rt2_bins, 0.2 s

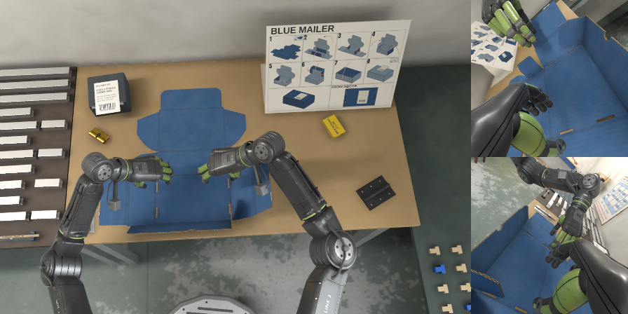R 541 -9 133, -2 11 -99, -12 99 11, 60, tips 15 10 125, 24 86 126, 7 83 125, -10 40 66, -21 39 60. L 533 187 59, 3 -4 -100, -33 94 -5, 56, tips 15 -12 124, 21 -83 125, 4 -83 126, -12 -83 122, -28 -85 109. Base. Camera 176 -85 1290, 35 3 -94, 8 -100 0

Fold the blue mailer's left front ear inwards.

0 132 136 109 121 129 128 115 128 129 128 128 128 128 128 127 128 128 128 128 128 128 128 116 161 133 120 123 168 104 128 128 128 128 128 128 128 128 128 128 128 128 128 128 128 128 128 128
